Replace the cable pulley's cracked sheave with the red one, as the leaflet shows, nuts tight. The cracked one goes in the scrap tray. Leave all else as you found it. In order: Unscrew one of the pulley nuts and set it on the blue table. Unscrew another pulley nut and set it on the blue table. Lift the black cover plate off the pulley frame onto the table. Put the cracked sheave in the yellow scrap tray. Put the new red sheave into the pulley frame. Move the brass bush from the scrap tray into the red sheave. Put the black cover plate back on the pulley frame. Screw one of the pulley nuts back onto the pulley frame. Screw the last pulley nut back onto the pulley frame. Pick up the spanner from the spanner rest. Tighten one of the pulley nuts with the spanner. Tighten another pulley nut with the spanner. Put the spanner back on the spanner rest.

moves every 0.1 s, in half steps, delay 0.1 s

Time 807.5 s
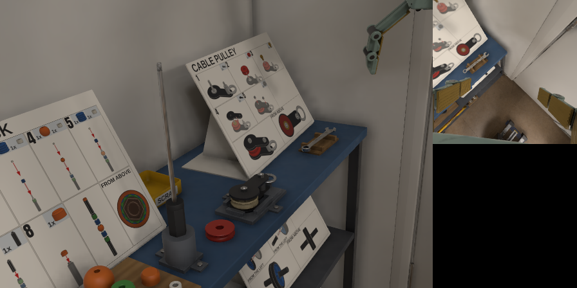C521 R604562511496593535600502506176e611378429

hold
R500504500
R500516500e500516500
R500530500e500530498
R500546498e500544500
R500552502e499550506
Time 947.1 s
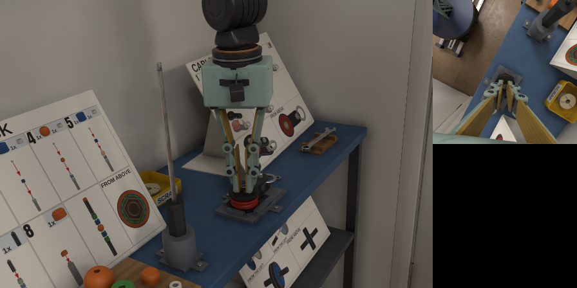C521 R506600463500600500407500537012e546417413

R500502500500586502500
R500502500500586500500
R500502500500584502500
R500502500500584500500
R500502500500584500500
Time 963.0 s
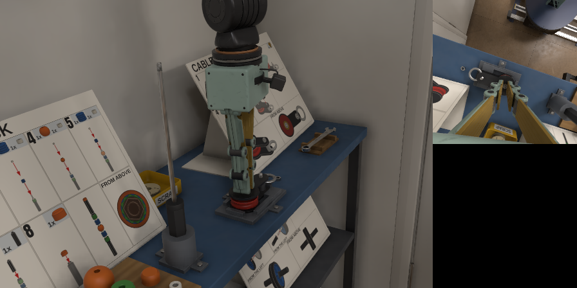C521 R506601463500600500448500415012e546417413

R500500500500586500500
R500500500500586500500
R500500500500586500500
R500500500500584500500
R500500500500584500500
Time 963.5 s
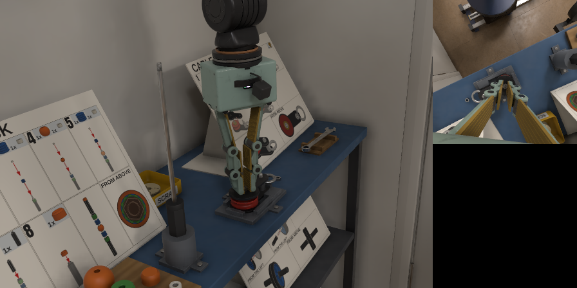C521 R506601463500600500405500469012e546417413

R500500500500586500500
R500500500502586500500
R500500500502586500500
R500500500500586500500
R500500500500586502500
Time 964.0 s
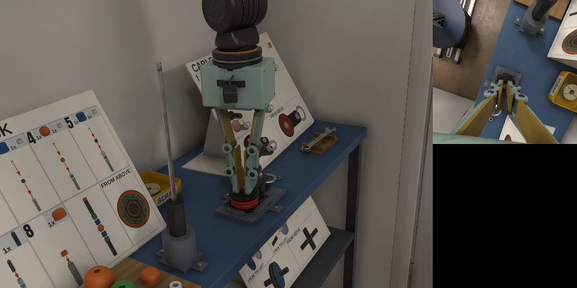C521 R506601463500600501414500550012e546417413

R500500500500586502500
R500500500500586500500
R498500500500586500500
R498500500500586500500
R500500500500586502500
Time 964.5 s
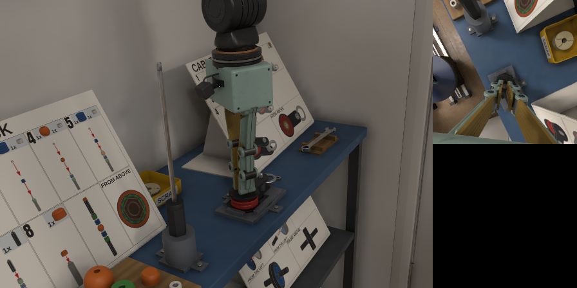C521 R506601463500600500474500597012e546418413

R500500500500586502500
R500500500500586500500
R500500500500584500500
R500500500500576500510
R500500500500552500508
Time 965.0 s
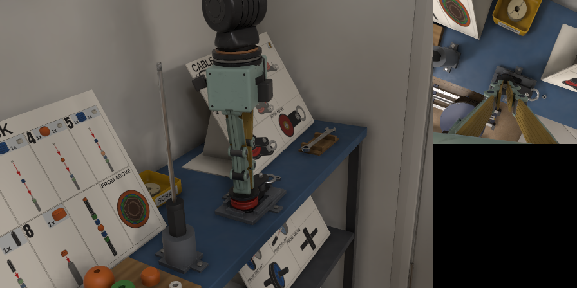C521 R506601463500600500542500591012e546417413

R500500500500524500500
R500500500500506500500
hold
R500500500500500500500
R500500500
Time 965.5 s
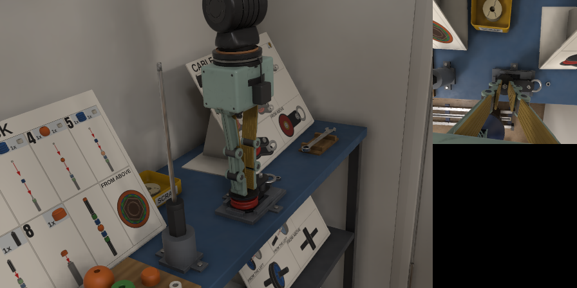C521 R506601463500600500563500578020e546418413

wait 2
R500500500500466500500
R500500500500432500500
R500500500500414500500
R500500500500414500500
R500500500500414500500
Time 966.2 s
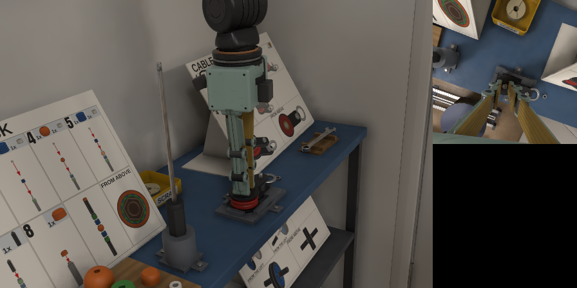C521 R506601463500600500521500598020e546418413

R500500500500414500500
R500500500500414500500
R500500500500416500500
R500500500500416500500
R500500500500414500500
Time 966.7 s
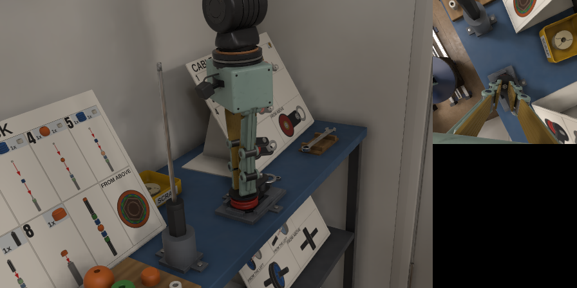C521 R506601463500600500447500585020e546417413

R500500500500414500500
R500500500500414500500
R500500500500416500500
R500500500500416500500
R500500500500414500500
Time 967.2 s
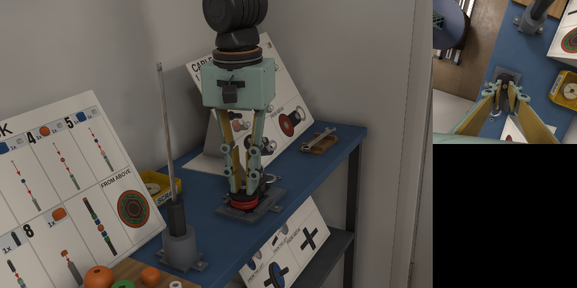C521 R506601463500600500405500531020e546417413

R500500500500414500500
R500500500500416500500
R500500500500416500500
R500500500500414500500
R500500500500414500500
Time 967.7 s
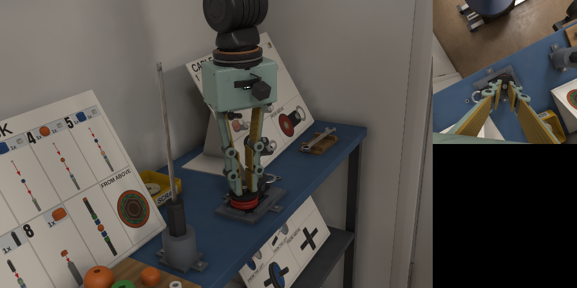C521 R506601463500600500413500450020e546417413

R500500500500414500500
R500500500500416500500
R500500500502416500500
R500500500502414500500
R500500500500414498500
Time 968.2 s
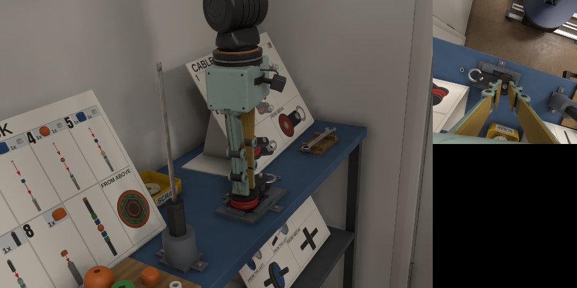C521 R506601463499600500473500404020e546417413

R500500500500414498500
R500500500500416500500
R500500500500416500500
R500500500500416500500
R500500500500414500500
